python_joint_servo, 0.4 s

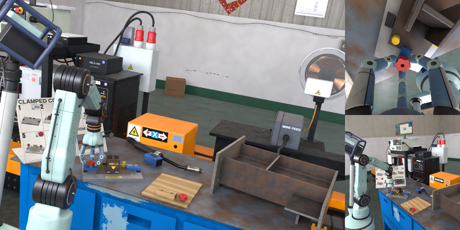R joints -15 -8 122 -4 55 167, 316 84 958, 1 0 -100, -86 -51 -1, 32, tips 0 -24 146, 20 12 147, -21 12 147. Torso joints 155. Base. Camera -982 -718 1624, 91 32 -26, 36 -92 13
arm.servo_j([-0.269, -0.144, 2.123, -0.063, 0.967, 2.907])
arm.gripper.move(0.032)
arm.move_thumb(0.000, -0.024, 0.146)
arm.move_index(0.020, 0.012, 0.147)
arm.move_middle(-0.021, 0.012, 0.147)
torso.move(0.155)
base.move(0.000, 0.000, 0.000)

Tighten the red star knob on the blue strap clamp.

arm.servo_j([-0.266, -0.144, 2.123, -0.058, 0.967, 2.463])
arm.gripper.move(0.051)
arm.move_thumb(0.000, -0.033, 0.146)
arm.move_index(0.028, 0.016, 0.146)
arm.move_middle(-0.029, 0.017, 0.147)
